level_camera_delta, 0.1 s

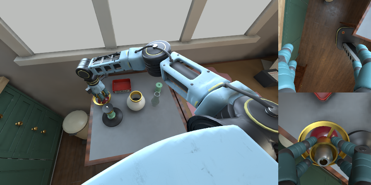R -225 541 338, 0 100 0, 83 0 -56, 24, tips 19 -21 130, 19 19 131, -19 20 130, -19 -24 131. L -517 166 -71, 0 100 0, 88 0 47, 112, tips 19 66 131, 19 -66 131, -19 -66 131, -19 66 131. Base. Head -28 56. Camera 627, 0 83 56, 100 0 0

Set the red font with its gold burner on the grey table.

R500501500500500500504t500497500i500503500m500503500r500497500 L500500499500500500500 B500500500 E501500
